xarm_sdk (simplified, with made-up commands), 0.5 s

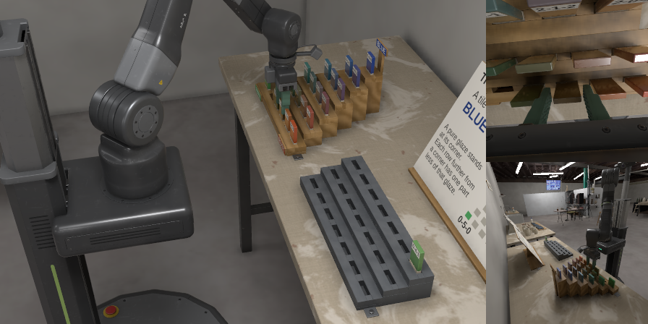R 463 243 885, 1 0 -100, 0 -100 0, 45. Base. Camera 88 -1206 1802, 14 79 -59, 98 -20 -3
arm.set_servo_cartesian([463.5, 243.2, 885.3, 179.9, -0.3, 0.1])
arm.set_gripper_position(347)
base.move(0.0, 0.0, 0.0)

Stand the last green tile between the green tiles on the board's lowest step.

arm.set_servo_cartesian([467.3, 224.2, 944.2, 179.9, -0.3, 0.1])
base.move(0.0, 0.1, 0.0)
